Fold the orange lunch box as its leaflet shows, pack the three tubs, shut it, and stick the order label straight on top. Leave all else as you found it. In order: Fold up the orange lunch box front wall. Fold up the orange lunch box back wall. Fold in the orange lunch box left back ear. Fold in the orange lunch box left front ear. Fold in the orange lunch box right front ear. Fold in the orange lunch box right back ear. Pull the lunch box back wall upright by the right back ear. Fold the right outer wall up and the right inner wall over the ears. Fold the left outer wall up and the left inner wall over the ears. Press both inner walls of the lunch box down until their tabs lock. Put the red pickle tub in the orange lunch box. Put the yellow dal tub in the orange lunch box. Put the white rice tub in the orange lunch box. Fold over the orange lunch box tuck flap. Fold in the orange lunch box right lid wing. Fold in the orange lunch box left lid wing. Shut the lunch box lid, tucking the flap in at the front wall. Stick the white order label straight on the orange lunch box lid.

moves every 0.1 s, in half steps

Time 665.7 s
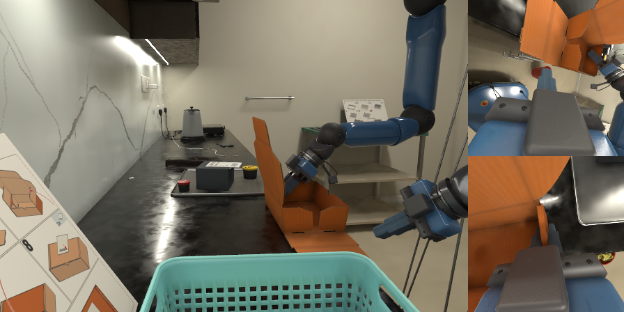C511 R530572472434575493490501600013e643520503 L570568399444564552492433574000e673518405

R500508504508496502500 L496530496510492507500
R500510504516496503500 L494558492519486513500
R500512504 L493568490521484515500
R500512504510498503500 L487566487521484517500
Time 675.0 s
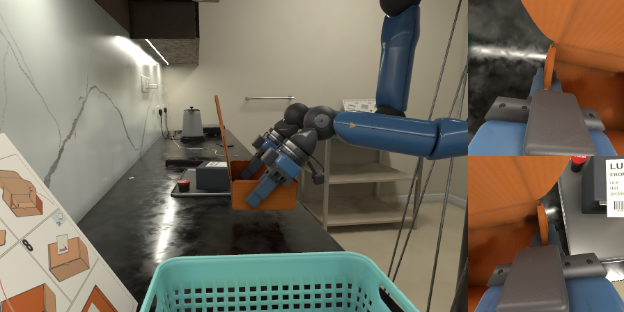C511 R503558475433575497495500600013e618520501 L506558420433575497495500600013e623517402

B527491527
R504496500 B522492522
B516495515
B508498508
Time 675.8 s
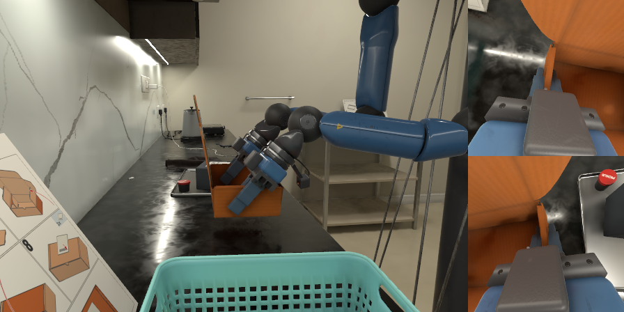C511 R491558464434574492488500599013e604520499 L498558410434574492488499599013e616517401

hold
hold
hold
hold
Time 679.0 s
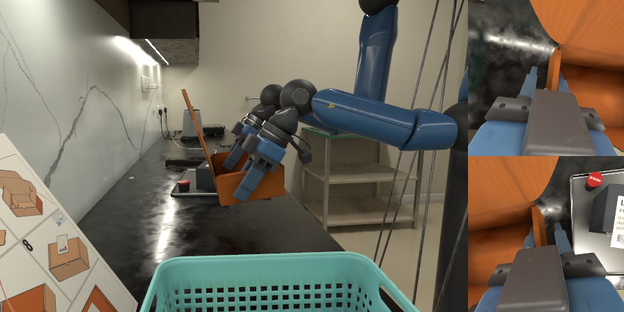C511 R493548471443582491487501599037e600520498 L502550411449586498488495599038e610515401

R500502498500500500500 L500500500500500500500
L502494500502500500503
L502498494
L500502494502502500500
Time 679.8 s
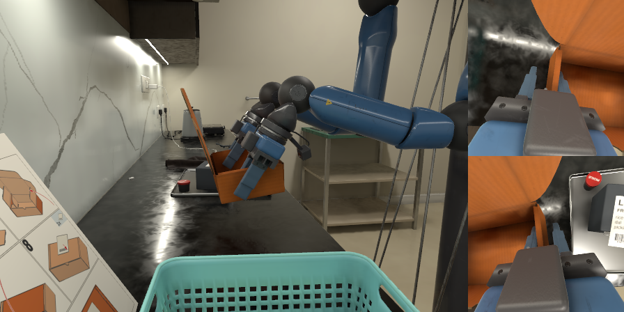C511 R493548470443582491487501599028e600520498 L501550412449586497488496599038e609515402

R498518500498500504500 L500518492500500504490
R494540494498498506500 L497536486498500506500
R493558490498498508500 L495552482498500508500
R491566487495500512500 L491562479497500512500
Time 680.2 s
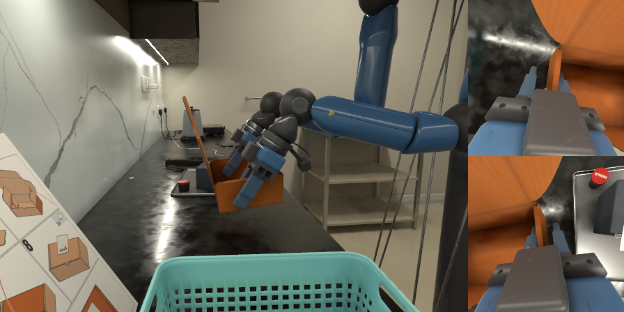C511 R492553469441580490486502599028e602520499 L501555410446584496488497599038e611516401

R489572487495500514500 L491568479495500514500
R490570491495498512500 L493566478495500512500
R496554498 L499552484498500508500
R500534502 L501532490
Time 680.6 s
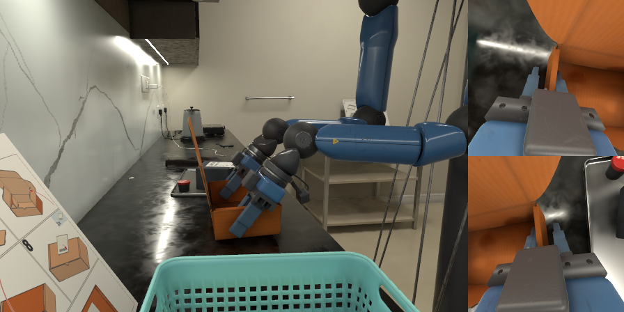C511 R490569465434574487486504599029e604520499 L499570408439579493487499599029e613517401

R500516500500500502500 L500516498
R500504494500500500515 L500504504502502500515
hold
R500502498 L500500502500500500500
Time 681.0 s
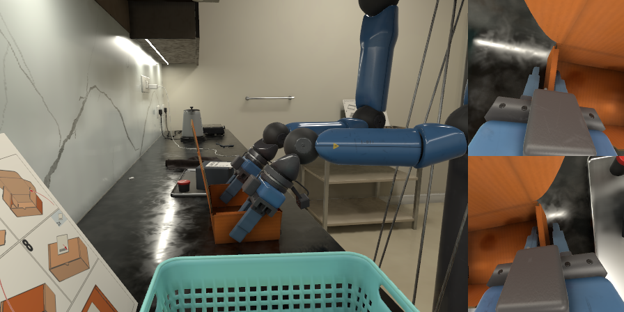C511 R490571465434574487486504599033e604520499 L499572408439579494488498599028e613517401

hold
hold
L500500500
hold
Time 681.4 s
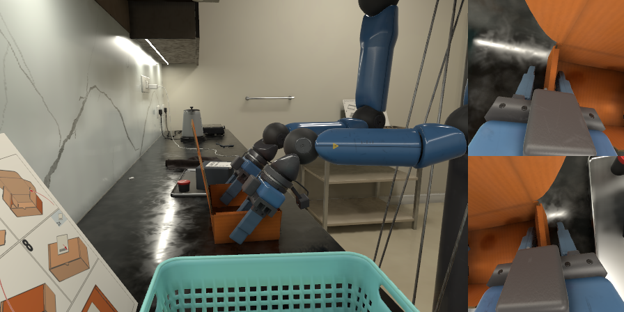C511 R490571464434574487486504599044e604520499 L499572408439579494488499599044e613517401

hold
R498494496512500503486 L494506504498500508500
R496488492524502505478 L490512507495498514500
R496486498526502505500 L496510506497498510500
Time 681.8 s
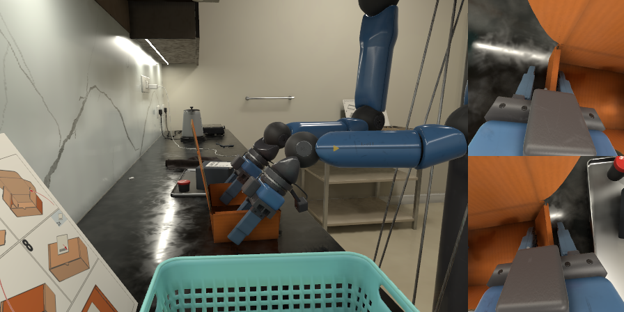C511 R490570464433574494486495599042e602520499 L497572409435575492487499599044e614517401

R498490508524500503500 L500514502
R498494508520500501500
R498496506518500503490 L502514502498498502500
R496498504512500503490
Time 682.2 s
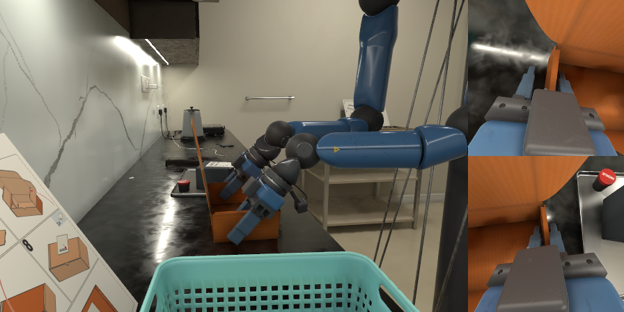C511 R490568466431573506487480597018e601520498 L497572409434575493488499599044e614517401

R498500500506500500491
R498502498504500500491
R498504500504502500491
hold
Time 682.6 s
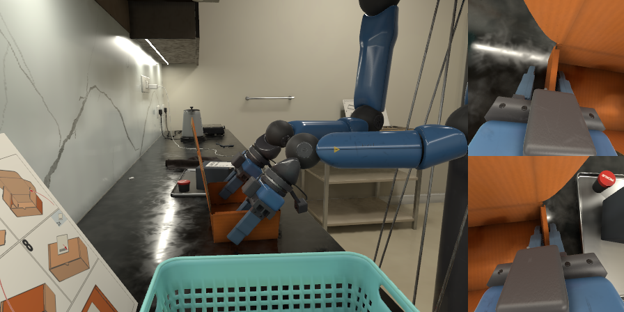C511 R490568466431573504486481597017e601520498 L497572409434575493488499599044e614517401

hold
R498514496496502500500
R498526494482502497504
R500532492480502497500
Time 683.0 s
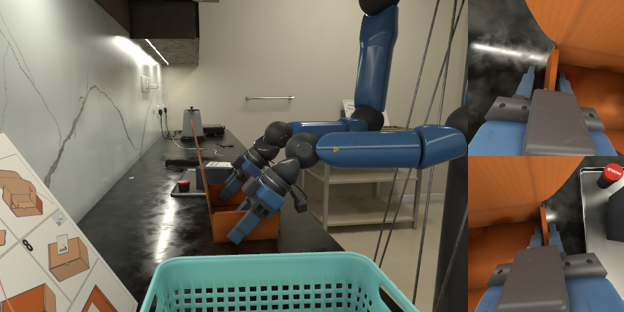C511 R489569466432574498486490598014e602520498 L497572410434575493488499599044e613517401

R501538490484502497500
R502548492490502497500
R500548494
R500542496
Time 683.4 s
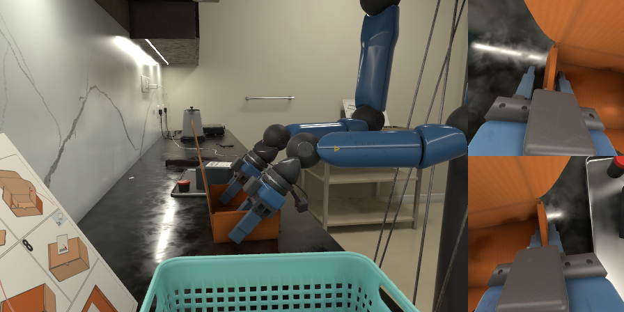C511 R490572465434574492486499599014e602520499 L498572410434575492487499599044e613516401

hold
hold
hold
R498534496
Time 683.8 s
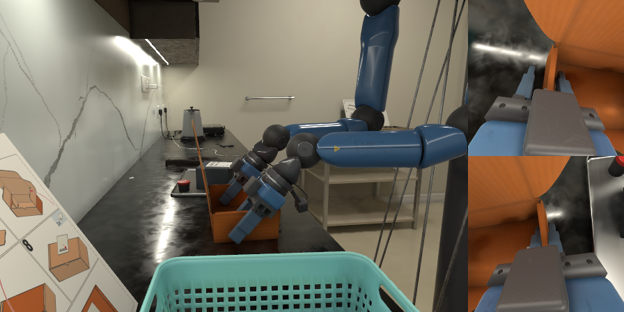C511 R490573465434575492486499599014e602520498 L498572410434575492487499599044e613516401

R498534496502500502530
hold
hold
hold
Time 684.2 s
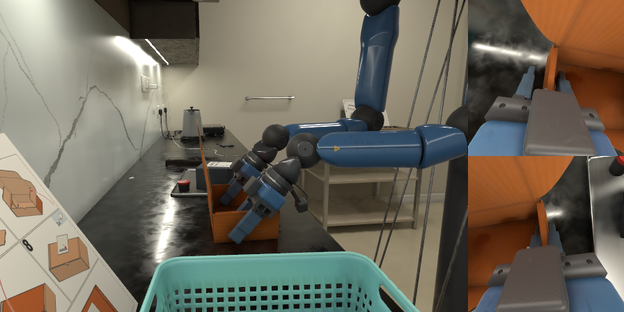C511 R490573465435576492486499599014e601520498 L498572410434575492487499599044e613517401

hold
hold
hold
hold
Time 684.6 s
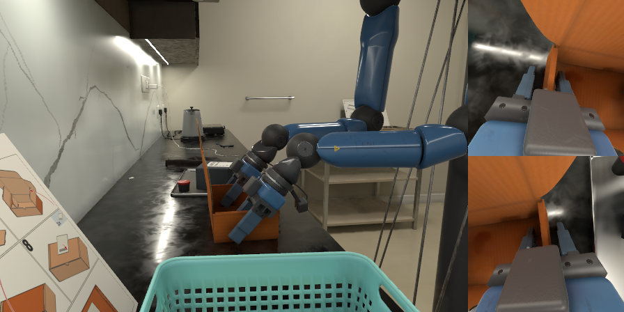C511 R490573465436576491484499599044e601520498 L498572410434575492487499599044e613517401

R496528498
R496518498
R496504498
R496492498
R496482496500504508500
